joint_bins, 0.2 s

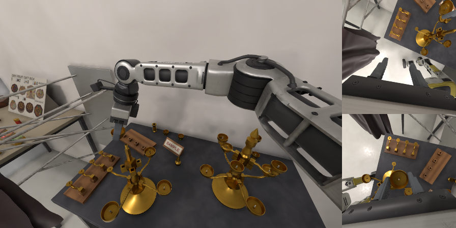R joints 100 5 -96 68 110 -70 -25, 498 93 267, 2 35 -94, 100 -6 0, 47. L joints 108 78 -74 125 108 -105 31, 335 298 369, 19 -7 -98, -34 -94 0, 59. Torso joints 463. Base. Head -11 33. Camera 127 -17 557, 82 -16 -54, -19 -98 0

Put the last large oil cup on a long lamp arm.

122 109 125 121 122 135 136 86 128 128 128 128 128 128 128 136 128 128 128 128 128 128
